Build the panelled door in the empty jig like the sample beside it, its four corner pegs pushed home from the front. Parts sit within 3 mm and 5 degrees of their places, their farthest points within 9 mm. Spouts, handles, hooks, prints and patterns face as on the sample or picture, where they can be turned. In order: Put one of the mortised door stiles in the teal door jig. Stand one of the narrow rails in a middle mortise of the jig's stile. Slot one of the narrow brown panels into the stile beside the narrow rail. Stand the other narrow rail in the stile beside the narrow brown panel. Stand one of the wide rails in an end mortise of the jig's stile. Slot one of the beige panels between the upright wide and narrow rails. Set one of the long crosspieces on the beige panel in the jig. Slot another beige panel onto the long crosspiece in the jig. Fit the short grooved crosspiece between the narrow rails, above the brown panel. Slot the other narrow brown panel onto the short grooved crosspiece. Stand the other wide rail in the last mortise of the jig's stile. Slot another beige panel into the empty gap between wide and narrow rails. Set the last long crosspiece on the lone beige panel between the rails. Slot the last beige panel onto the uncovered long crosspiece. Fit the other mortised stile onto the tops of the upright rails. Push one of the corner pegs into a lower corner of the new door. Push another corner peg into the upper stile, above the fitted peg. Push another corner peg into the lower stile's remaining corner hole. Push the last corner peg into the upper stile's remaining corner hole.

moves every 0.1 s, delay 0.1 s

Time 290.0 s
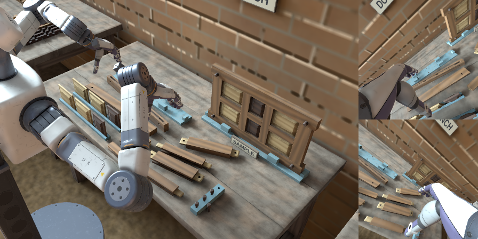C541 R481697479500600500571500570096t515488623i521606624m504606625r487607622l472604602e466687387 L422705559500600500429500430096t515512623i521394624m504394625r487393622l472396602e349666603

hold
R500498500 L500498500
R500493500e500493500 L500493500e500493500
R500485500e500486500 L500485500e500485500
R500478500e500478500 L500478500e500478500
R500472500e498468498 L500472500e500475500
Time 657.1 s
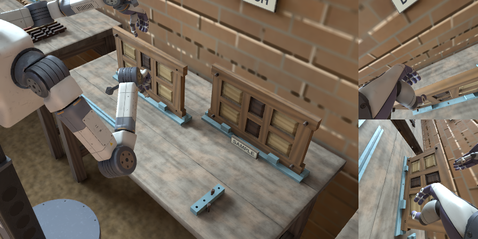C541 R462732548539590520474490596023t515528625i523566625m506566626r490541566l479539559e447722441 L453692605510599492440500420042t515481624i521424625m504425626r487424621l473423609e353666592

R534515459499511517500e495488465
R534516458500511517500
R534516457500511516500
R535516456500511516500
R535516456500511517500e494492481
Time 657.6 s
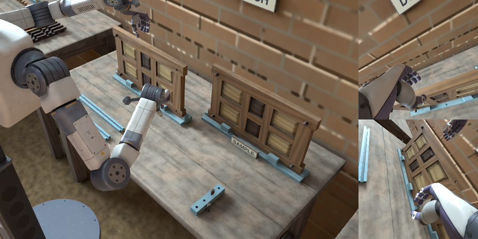C541 R478740528515598515497486599023t515528625i523566625m506566626r490541566l479539559e445715423 L454691604511599492441500419042t515481624i521424625m504425626r487424621l473423609e353667592

R535517457500512517500e494495486
R534517458500511516500e496496491
R532516460499510515500
R526513467499509513500
R518509476500507509500
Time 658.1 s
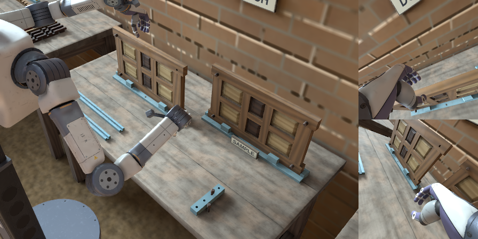C541 R494748507490599514519488597023t515528625i523566625m506566626r490541566l479539559e443712417 L454691604512599492441500419042t515481624i521424625m504425626r487424621l473423609e353667592

R510505487500504505500
hold
hold
R500500500
hold
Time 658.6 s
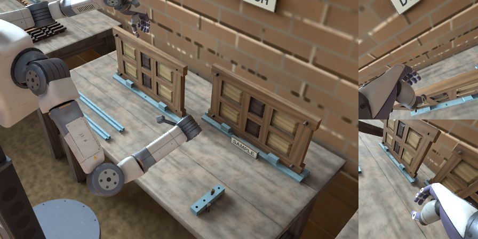C541 R499750501482597515526490596023t515528625i523566625m506566626r490541566l479539559e443711416 L454691605511599492441500419042t515481624i521424625m504425626r487424621l473423609e353667592

B500499499
B499491495
B495478486
B491462476
B490451469
B490445466
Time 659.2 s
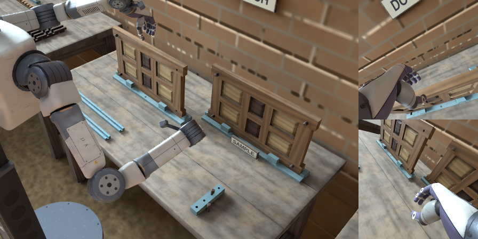C541 R505750490484598515530491595023t515528625i523566625m506566626r490541566l479539559e447711406 L464692596512599491438500422042t515481624i521424625m504425626r487424621l473423609e364667585

B490445466
B493451470
B496463477
L497500503499500500500 B498479486
L497500504
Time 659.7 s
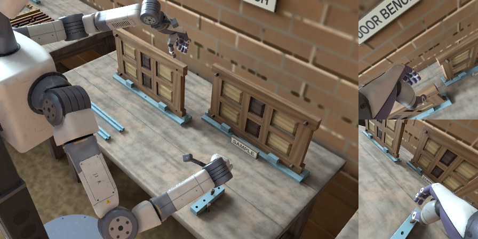C541 R526751452485597518540490591023t515528625i523566625m506566626r490541566l479539559e458711377 L497691561510599491429500429042t515481624i521424625m504425626r487424621l473423609e395666564

hold
hold
hold
hold
hold
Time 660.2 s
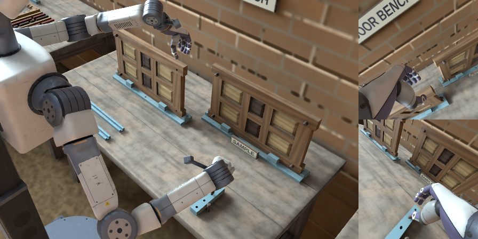C541 R526750451485597517541490591023t515528625i523566625m506566626r490541566l479539559e458711376 L498691561510599490429500430042t515481624i521424625m504425626r487424621l473423609e397666563

hold
hold
R500510499 L499505501
R501520497 L500510499
R501525497 L501517498
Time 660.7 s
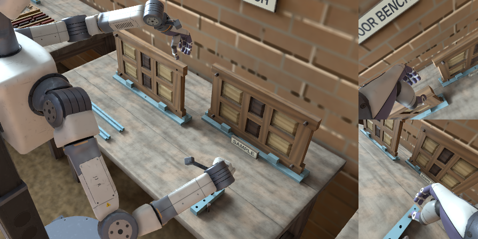C541 R527751450485597517541490591023t515528625i523566625m506566626r490541566l479539559e458712376 L499692560510599490429500430042t515481624i521424625m504425626r487424621l473423609e397667563

R501521499 L501521500
R500513500 L500523501
L499522501t500496501i500505500m500506500r500505500l500504500
L500520500
R500500500 L500519499t500495500i500505500m500506500r500505500l500504500
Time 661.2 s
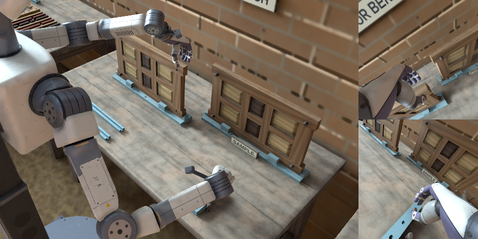C541 R527760449485597517541490591023t515528625i523566625m506566626r490541566l479539559e457714377 L499701560510599490429500430040t515480624i521426626m504426626r487426621l473424609e396672562

L500512500t500494500i500505500m500506500r500505500l500504500
Li500505500m500506500r500505500l500504500
Lt500495500i500506500m500506500r500505500l500505500
Lt500495500i500506500m500501500r500505500l500505500
Lt500500499i500506500r500505500l500505500
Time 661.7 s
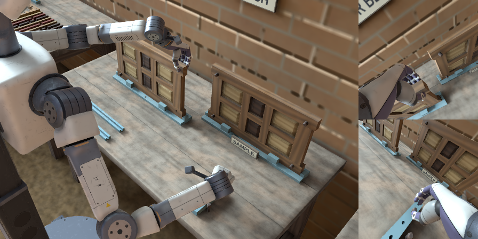C541 R527760449485597517541490591023t515528625i523566625m506566626r490541566l479539559e457714377 L499706560510599490429500430024t515473625i521434626m504435626r487434622l473431609e396675562

L501500501t500494498i500502499m500503498r500502500l500507500
Lt501488497i500504498m500505498
Lt501482496i500505498m500505499r500502499
Li500506498
hold
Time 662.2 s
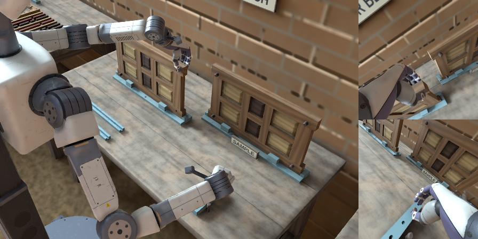C541 R527760449485597517541490591023t515528625i523566625m506566626r490541566l479539559e457714377 L499706560510599490429500430021t515473625i521437625m503436626r487436622l473437610e396675562

Lm501505498
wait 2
R500502500
R501505500
R501510500
R501513500500500499500
R501512500
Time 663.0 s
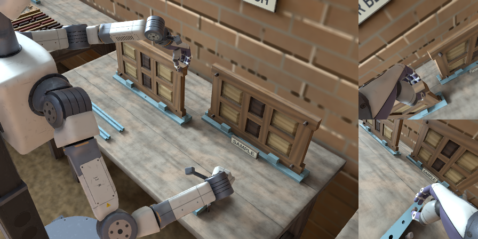C541 R527762449485597517541490591023t515528625i523566625m506566626r490541566l479539559e457714378 L499706560510599490429500430021t515473625i521437625m504437626r487437622l473437610e396675562

R500509500
R500505500
hold
hold
Rt500507500i500495500m500494500
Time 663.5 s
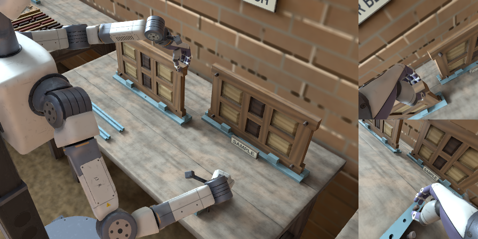C541 R528765449486597517541490591023t515528625i523566625m506566626r490541566l479539559e456716379 L499706560510599490429500430021t515473625i521437625m504437626r487437622l473437610e396675562

hold
Rt500506500i500495500m500494500
Rt500506500i500495500m500494500
Rt500501500i500495500m500494500
Rt500500499i500495500m500494499
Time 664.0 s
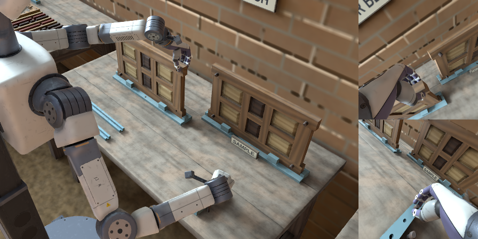C541 R528765449486597517541490591009t515534625i524559626m506558626r490541566l479539559e456716379 L499706560510599490429500430021t515473625i521437625m504437626r487437622l473437610e396675562

Ri500495500m500499499
Ri500494500
Rt500505499i500499499m500498499 Lr501502499l501503499
Rt500510498i499498498m500494498r500500499l500500499
Rt501513496i499497498m500493497r500500497l500500497
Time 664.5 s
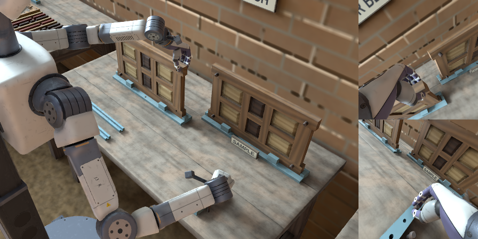C541 R528765449486597517541490591007t515533625i524554625m506556626r490541566l479539559e456716379 L499706560510599490429500430021t515473625i521437625m504437626r487437621l473438610e396675562

Rl501500497
Rt500510497r500500497 Li499505499r500501500l501501499
Rm499493497r500500497l501501498
Rl500500498
Rr500500497l500500498 Li500506498r500502499l501500500
Rl500500498
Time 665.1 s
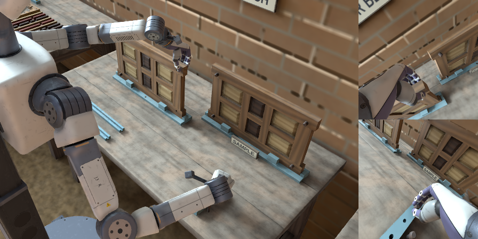C541 R528765449486597517541490591005t516534624i524554625m506556626r490541561l479540555e456716379 L499706560510599490429500430021t515473625i520436625m504436626r488436622l473437609e396675562

Rr500501497l500501498
hold
Ll499500500
R500497500r500501498l500501499
R500493500
R500485500
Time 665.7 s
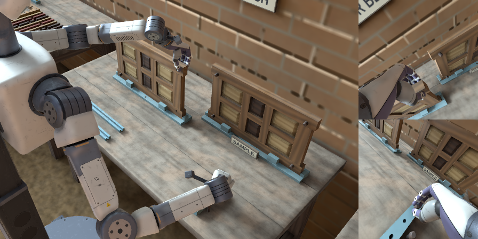C541 R528765449486597517541490591005t516534624i524554625m506556626r490542557l478541552e456716379 L499706560510599490429500430021t515472625i521436625m504436626r488436621l473436609e396675562

R499477501
R496476506500498497500
R493480513500495493500
R489489521500492489500
R485497527500490486500
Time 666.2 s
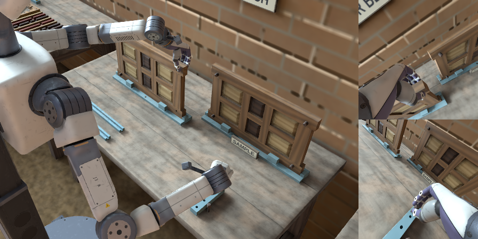C541 R526755453491598517536488592005t516534624i524554625m506556626r490542556l478541551e456713377 L499706560510599490429500430021t515472625i521436625m504436626r488436621l473436609e396675562

R482502530500489484500
R482504531500488484500
R482504531500488483500
R482504532500488483500
R482505531500488483500
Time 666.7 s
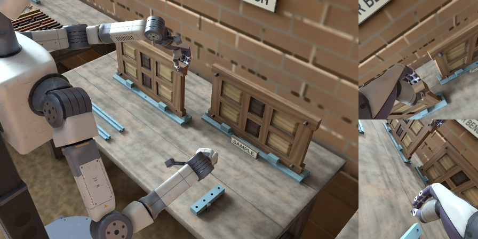C541 R518756467515597517514481597005t516534624i524554625m506556626r490542556l478541551e453717379 L499706560510599490429500430021t515472625i521436625m504436626r488436621l473436609e396675562

R482505531500488483500
R482505531500488484500
R482504531500488484500
R483504531500489483500
R483505531500489483500e493510513
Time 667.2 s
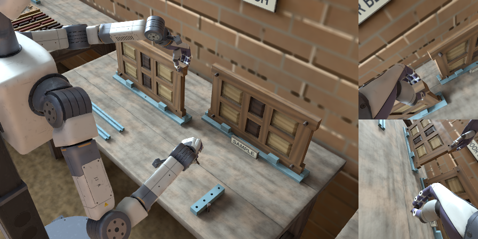C541 R510758483537590522488481597005t516534624i524554625m506556626r490542556l478541551e450721383 L499706560510599490429500430021t515472625i521436625m504436626r488436621l473436609e396675562

R483505530500488483500e494510514
R483505530500488483500e496509513
R482506530499488483500t499511497m500493497r499501500l500501499e498508512
R483506531500488483500e499507513
R483506531500488483500
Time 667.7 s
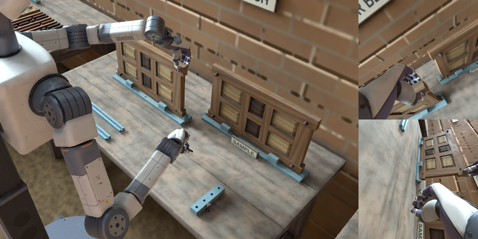C541 R502760498557576531464488593005t515535624i524554625m506556626r490543556l478542551e447725389 L499706560510599490429500430021t515472625i521436625m504436626r488436621l473436609e396675562

R483506530500488484500
R483505530500488484500 Lt502485496m500505498l501501500
R484506530499488483500
R484506530500488483500
R483506530500488483500
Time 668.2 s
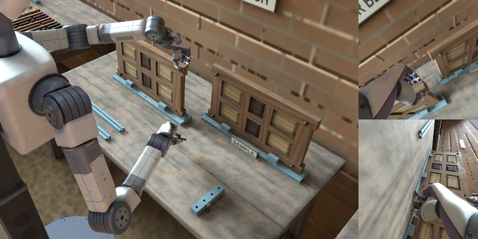C541 R495763513568558544445502583005t515535625i524554625m506556626r490543556l478542551e448728396 L499706560510599490429500430021t516472625i521436625m504436625r488436621l474436609e396675562

R483506530500488483500e504505517
R484505530499488484500e505505519
R485505530499488484500e507504519
R485506530500488484500e509502519
R485506530500488483500t499512496i499496498m500492496e510501520
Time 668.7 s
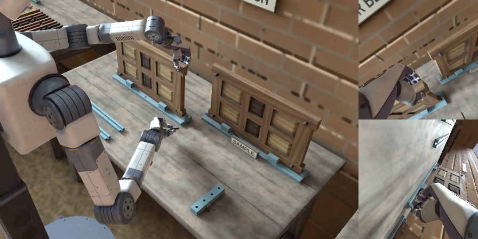C541 R487764529572538558432520571005t515535625i524554625m506556626r490543556l478542551e450731405 L499706560510599490429500430021t516472625i521436625m504436625r488436621l474436609e396675562

R485506529500488483500t499510497i499497499m500493497e511501521
R487505530500488484500e512500522
R490505529499489486500t499511497e513499524
R496504529499491488500t499510497e516497525
R504503527500493491500e518496524
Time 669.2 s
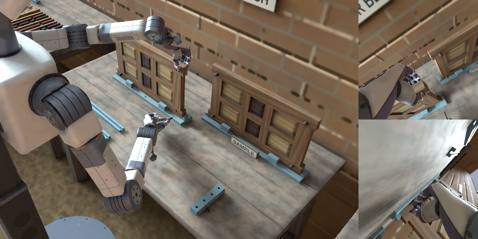C541 R480766544567520572428539557005t515534625i524554625m507556626r490543556l478542551e454731416 L499706560510599490429500430021t516472625i521436625m504436625r488436621l474436609e396675562

R509502522500496495500e518495521
R510500515
R507500508
Li500505499l499501500
hold
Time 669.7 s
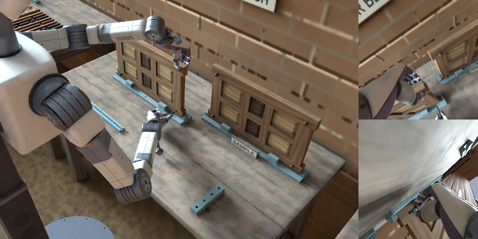C541 R483767552565515575428543554005t515534625i524554625m507556626r490543556l478542551e461729425 L499706560510599490429500430021t516472625i521436625m504436625r488436621l474436609e396675562

hold
R502500501501501499500
R503501502501501498500
R504501504501501498500
R504500504501501499500
R504500504
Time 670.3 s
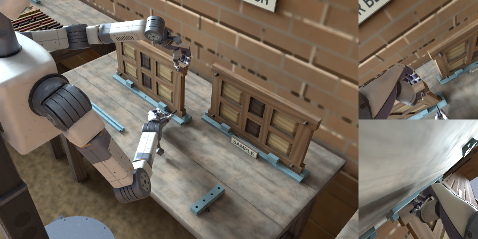C541 R484767553566513574429544555005t515534625i524554625m507556626r490543556l478542551e460730426 L499706560510599490429500430021t516472625i521436625m504436625r488436621l473436609e396675562

R504501503
R503500503
R503500502
R503499503t500511496m499492496 L501500500
R504499503t500513496m499491496
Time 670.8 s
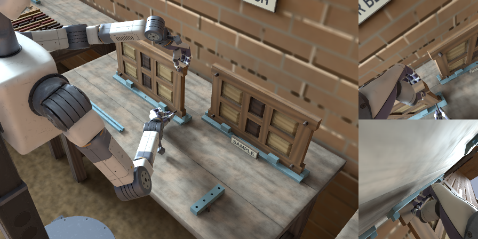C541 R486767554566513574430544556005t515534625i524554625m507556626r490543556l478542551e461730427 L499706560510599490429500430021t516472625i521436626m504436625r488436621l473436609e396675562

Rt500514496i499496499m499491496
Rt500514495i499496498 Lt501485495l501502499
hold
Rm500491496
Ll499500500
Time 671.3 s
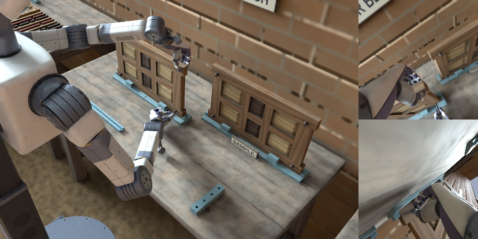C541 R486767554566513574429544556004t516535624i523553625m506556625r490543556l478542551e461729428 L499706560510599490429500430021t516472624i521436625m504436625r488436621l473437609e396675562

Rt500507498i500498499m500495498
R501500501t499500500i500499500m499500500
R500500500t500498500i500502500m499502500
Rt500496500i500504500m500504500 Lt501485496l501501500
R500499500t500495500i501509500m500508500r500499502l500499501
R499499498499501501500t499495500i500509501r500500504l501497503
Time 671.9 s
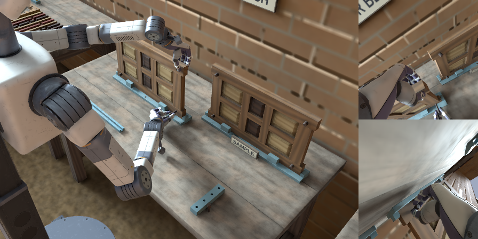C541 R486767554566513574430544556011t516532624i524557625m506559625r490543556l478542551e461729428 L499706560510599490429500430021t516472624i521436625m504436625r488436621l473436609e396675562

R497498496497502503500t499499500i500506501m500504500r500499504l501498506
R496497495496503505500r501497504l501498505
R496496495496504505500m501500500r500498504l500500502
R496496496496503504500r500499505l500500502
R498498497497502503500
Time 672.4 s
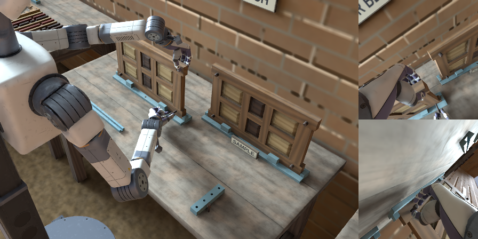C541 R485766553568520570429543557020t515529624i524564626m506564625r490540563l478539556e458731427 L499706560510599490429500430021t516472624i521436625m504436625r488436621l473436609e396675562

Rl501499502
Rl501500502
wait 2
Rt500505500i500494500m500495500
R500500500501501499500
Ri500494500m500494500 L499499499
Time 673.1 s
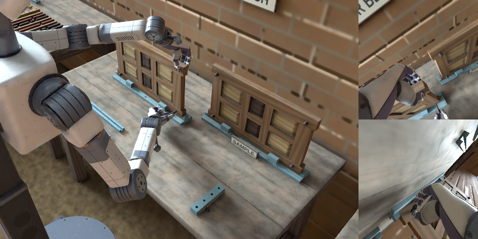C541 R485766552569523569429543556017t515531624i524563626m507563626r490540566l479539559e457731427 L499706560510599490429500430021t516472624i521436625m504436625r488436621l473436609e396675562

R499500499t500504500i500494500m500494500
Rt500504500i500494500m500499500
Rt500504500i499493499
Rt500504500
R501499501t500501499i499497499m500498499 L500500500
